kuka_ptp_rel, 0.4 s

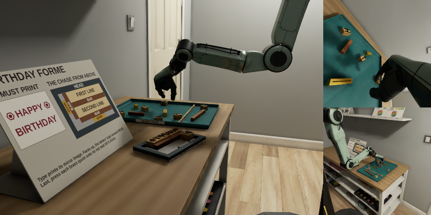R joints -21 6 95 -37 -73 23, 598 65 73, 1 -39 -92, 99 -12 6, 18, tips 20 30 149, 20 83 150, 8 52 89, -13 48 79. Torso joints 725. Base. Camera -53 1205 349, 50 -83 -24, -86 -51 0

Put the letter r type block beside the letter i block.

PTP_REL {A1 7.57, A2 5.68, A3 -8.60, A4 0.00, A5 4.64, A6 -6.69}
GRIP(17.9)
